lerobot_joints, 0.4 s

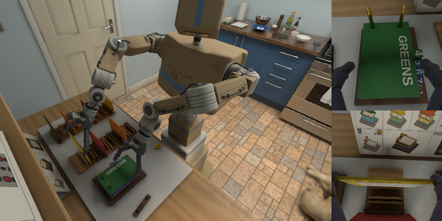R joints 104 0 -123 55 -49 -5 -119, 659 -129 153, 64 0 -77, 0 -100 0, 126, tips 0 -86 138, 0 82 141. L joints 103 -1 -125 84 -52 -27 -93, 561 84 83, 68 -1 -74, 0 -100 2, 113, tips 0 66 146, 0 -64 147. Torso joints 550. Base. Camera 743 479 786, -55 -50 -67, -70 72 4
{"right_j1.pos": 104.4, "right_j2.pos": -0.4, "right_j3.pos": -122.8, "right_j4.pos": 54.8, "right_j5.pos": -49.3, "right_j6.pos": -5.1, "right_j7.pos": -118.8, "right_grip.pos": 100, "right_thumb_x.pos": 0.0, "right_thumb_y.pos": -86.0, "right_thumb_z.pos": 138.3, "right_index_x.pos": 0.0, "right_index_y.pos": 81.8, "right_index_z.pos": 141.2, "left_j1.pos": 102.7, "left_j2.pos": -1.5, "left_j3.pos": -125.5, "left_j4.pos": 84.2, "left_j5.pos": -51.9, "left_j6.pos": -27.4, "left_j7.pos": -93.4, "left_grip.pos": 89, "left_thumb_x.pos": 0.0, "left_thumb_y.pos": 65.6, "left_thumb_z.pos": 145.8, "left_index_x.pos": 0.0, "left_index_y.pos": -63.7, "left_index_z.pos": 146.6, "t1.pos": 549.8, "forward.pos": 0.0, "left.pos": 0.0, "turn_left.pos": 0.0}

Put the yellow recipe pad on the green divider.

{"right_j1.pos": 114.0, "right_j2.pos": -0.9, "right_j3.pos": -118.5, "right_j4.pos": 53.4, "right_j5.pos": -59.4, "right_j6.pos": 2.9, "right_j7.pos": -116.1, "right_grip.pos": 100, "right_thumb_x.pos": 0.0, "right_thumb_y.pos": -81.1, "right_thumb_z.pos": 140.9, "right_index_x.pos": 0.0, "right_index_y.pos": 73.6, "right_index_z.pos": 144.9, "left_j1.pos": 111.6, "left_j2.pos": 4.6, "left_j3.pos": -117.9, "left_j4.pos": 93.3, "left_j5.pos": -54.7, "left_j6.pos": -24.9, "left_j7.pos": -88.4, "left_grip.pos": 100, "left_thumb_x.pos": 0.0, "left_thumb_y.pos": 72.0, "left_thumb_z.pos": 145.6, "left_index_x.pos": 0.0, "left_index_y.pos": -72.0, "left_index_z.pos": 146.4, "t1.pos": 549.9, "forward.pos": 0.0, "left.pos": 0.1, "turn_left.pos": 0.0}
